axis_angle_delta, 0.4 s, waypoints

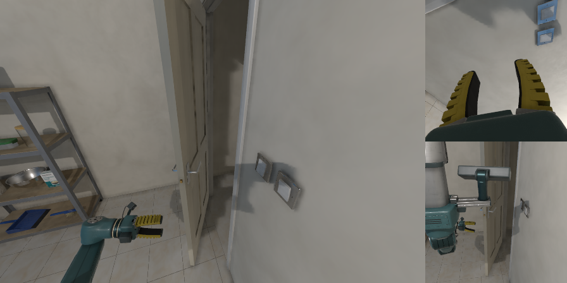R 128 480 1029, 98 -16 -14, 13 -3 99, 63. Base. Camera 226 88 1578, 25 86 -45, 96 -28 0

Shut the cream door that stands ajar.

position: 0.0 0.0 0.0; rotation: 0.70 0.71 0.00 0.1; gripper: 6.2
base: 0.0 1.3 0.0
